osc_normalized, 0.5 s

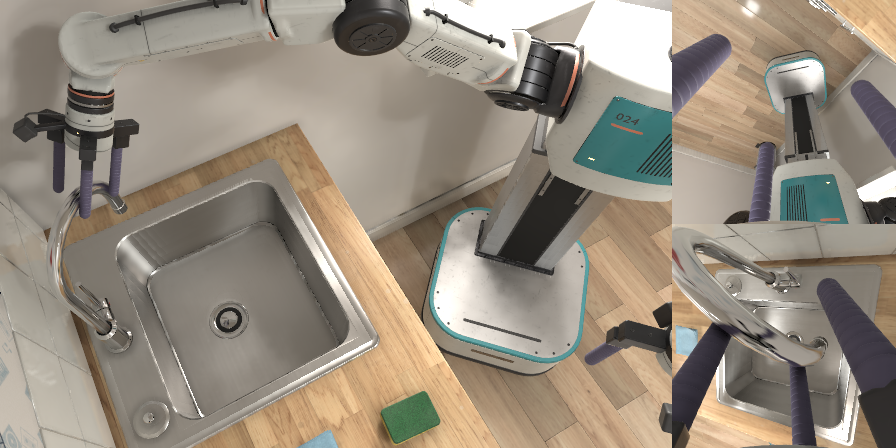R 515 -879 479, 57 -10 -82, -2 -99 11, 80. L 566 -20 532, 0 0 -100, 0 -100 0, 116. Camera 841 -357 1276, -44 -13 -89, -29 96 0

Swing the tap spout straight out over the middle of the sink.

[0.002, 0.003, 0.000, 0.004, 0.002, -0.001, 0.73, 0.000, 0.000, 0.000, 0.000, 0.000, 0.000, -1.00]
